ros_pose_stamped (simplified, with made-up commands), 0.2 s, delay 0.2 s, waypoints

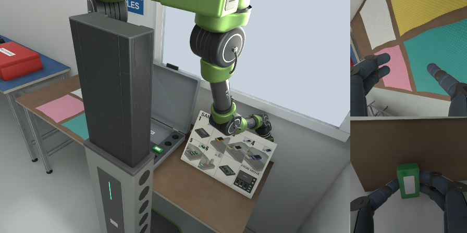R 558 -404 56, 13 11 -99, -4 99 11, 26, tips 0 -21 144, 12 22 146, -12 22 146. L 247 548 186, 29 51 -81, -37 -72 -59, 60, tips 0 39 146, 12 -38 147, -12 -38 147. Base. Camera -558 -476 982, 70 40 -59, 55 -83 9
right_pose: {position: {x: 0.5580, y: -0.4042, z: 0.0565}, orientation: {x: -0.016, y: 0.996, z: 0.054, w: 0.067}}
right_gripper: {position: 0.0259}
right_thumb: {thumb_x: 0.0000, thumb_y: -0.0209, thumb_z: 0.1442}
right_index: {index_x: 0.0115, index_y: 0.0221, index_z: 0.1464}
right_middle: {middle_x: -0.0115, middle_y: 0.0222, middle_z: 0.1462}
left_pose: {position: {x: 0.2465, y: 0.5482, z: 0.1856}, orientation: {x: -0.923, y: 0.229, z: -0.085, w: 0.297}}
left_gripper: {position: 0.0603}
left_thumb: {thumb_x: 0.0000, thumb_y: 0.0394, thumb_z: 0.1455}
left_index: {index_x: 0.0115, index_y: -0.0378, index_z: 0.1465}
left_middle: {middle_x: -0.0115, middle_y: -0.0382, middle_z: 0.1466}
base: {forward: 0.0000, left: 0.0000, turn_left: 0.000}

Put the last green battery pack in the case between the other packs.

right_pose: {position: {x: 0.5582, y: -0.4041, z: 0.0808}, orientation: {x: -0.014, y: 0.997, z: 0.049, w: 0.061}}
right_gripper: {position: 0.0120}
right_thumb: {thumb_x: 0.0000, thumb_y: -0.0009, thumb_z: 0.1355}
right_index: {index_x: 0.0115, index_y: 0.0031, index_z: 0.1395}
right_middle: {middle_x: -0.0115, middle_y: 0.0042, middle_z: 0.1402}
left_pose: {position: {x: 0.2471, y: 0.5488, z: 0.1851}, orientation: {x: -0.924, y: 0.229, z: -0.083, w: 0.296}}
left_gripper: {position: 0.0601}
left_thumb: {thumb_x: 0.0000, thumb_y: 0.0398, thumb_z: 0.1455}
left_index: {index_x: 0.0115, index_y: -0.0376, index_z: 0.1465}
left_middle: {middle_x: -0.0115, middle_y: -0.0386, middle_z: 0.1466}
base: {forward: 0.0003, left: -0.0001, turn_left: 0.000}
